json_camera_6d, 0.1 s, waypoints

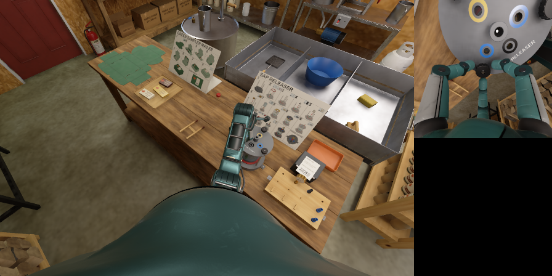R 169 -17 842, 1 54 84, -50 73 -46, 38, tips 0 -27 152, 24 14 152, -24 14 152. Base. Head 1 57. Camera 900, 0 -54 -84
{"arm": {"position": [0.169, -0.017, 0.842], "rotation": [0.863, 0.421, -0.279, -0.505, 0.729, -0.463], "gripper": 0.038, "thumb": [0.000, -0.027, 0.152], "index": [0.024, 0.014, 0.152], "middle": [-0.024, 0.014, 0.152]}, "base": [0.000, 0.000, 0.000], "head": [0.026, 1.001]}

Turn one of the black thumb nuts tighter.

{"arm": {"position": [0.169, -0.018, 0.842], "rotation": [0.863, 0.421, -0.279, -0.505, 0.729, -0.462], "gripper": 0.030, "thumb": [0.000, -0.024, 0.152], "index": [0.022, 0.013, 0.152], "middle": [-0.022, 0.013, 0.152]}, "base": [0.000, 0.000, 0.000], "head": [0.031, 1.001]}
